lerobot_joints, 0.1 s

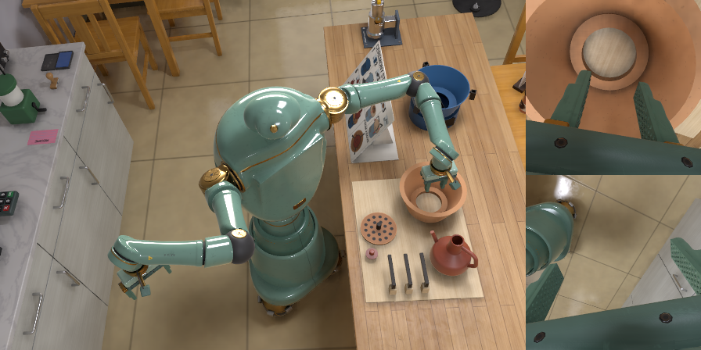R joints 119 14 62 102 13 134 6, 195 -579 432, 0 0 -100, 0 -100 0, 110. L joints 81 73 -81 107 -129 104 -27, 431 397 161, 0 1 -100, -48 -88 -1, 45. Torso joints 342. Base. Camera 935 -537 1821, -49 26 -84, 62 78 -12
{"right_j1.pos": 119.5, "right_j2.pos": 13.5, "right_j3.pos": 61.9, "right_j4.pos": 101.9, "right_j5.pos": 13.1, "right_j6.pos": 133.6, "right_j7.pos": 5.7, "right_grip.pos": 100, "left_j1.pos": 81.0, "left_j2.pos": 73.2, "left_j3.pos": -80.9, "left_j4.pos": 107.5, "left_j5.pos": -129.0, "left_j6.pos": 103.7, "left_j7.pos": -26.7, "left_grip.pos": 41, "t1.pos": 342.4, "forward.pos": 0.0, "left.pos": 0.0, "turn_left.pos": 0.0}

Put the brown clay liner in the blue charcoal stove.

{"right_j1.pos": 119.4, "right_j2.pos": 13.5, "right_j3.pos": 61.9, "right_j4.pos": 101.9, "right_j5.pos": 13.2, "right_j6.pos": 133.6, "right_j7.pos": 5.7, "right_grip.pos": 100, "left_j1.pos": 72.3, "left_j2.pos": 73.1, "left_j3.pos": -82.1, "left_j4.pos": 105.5, "left_j5.pos": -128.9, "left_j6.pos": 91.9, "left_j7.pos": -22.3, "left_grip.pos": 41, "t1.pos": 342.3, "forward.pos": 0.0, "left.pos": -0.1, "turn_left.pos": 0.0}
